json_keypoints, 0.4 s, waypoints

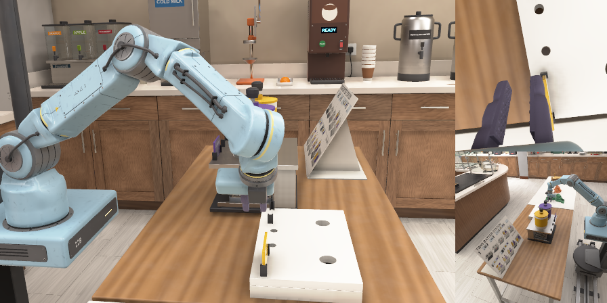R 634 -153 148, -1 50 -87, 100 0 -1, 22. Base. Camera 693 -954 477, -14 95 -26, 99 14 -3
{"arm": {"points": [634.1, -212.8, 251.4, 612.5, -152.6, 147.7, 654.5, -152.6, 147.5]}, "base": [0.0, 0.0, 0.000]}

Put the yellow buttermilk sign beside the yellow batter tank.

{"arm": {"points": [659.0, -281.3, 230.7, 637.9, -221.0, 127.0, 679.9, -221.1, 126.9]}, "base": [0.0, 0.2, 0.000]}
